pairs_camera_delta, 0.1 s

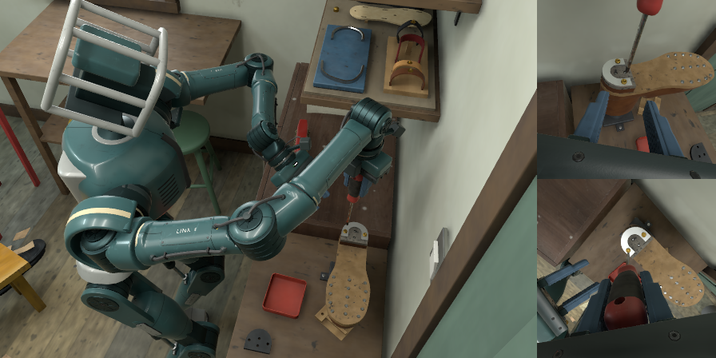R 195 15 1042, 1 62 78, 70 55 -45, 33. L 124 51 1154, 66 74 12, -58 61 -54, 41. Base. Camera 1186, 0 -65 -76

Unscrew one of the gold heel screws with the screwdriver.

R: position x=+0 y=+3 z=+2 rotation rx=-0.6 ry=+19.3 rz=+22.3 grip=-33 | L: position x=+0 y=+0 z=+0
